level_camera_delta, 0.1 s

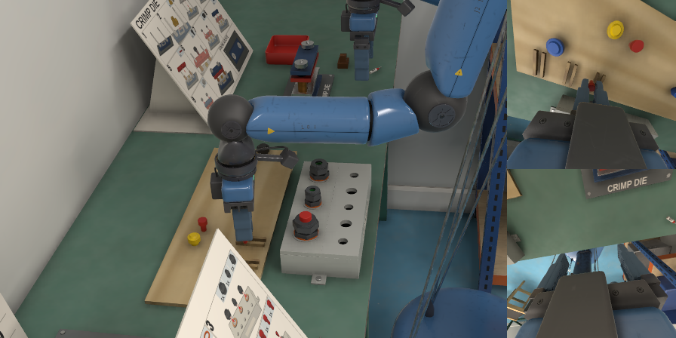R 174 727 1461, 0 100 0, 21 0 98, 94. L -86 817 1035, 0 100 0, 2 0 100, 13. Base. Camera 857, -5 55 83, 100 8 0

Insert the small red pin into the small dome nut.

R500500500 L504468502500500500487 B500500500
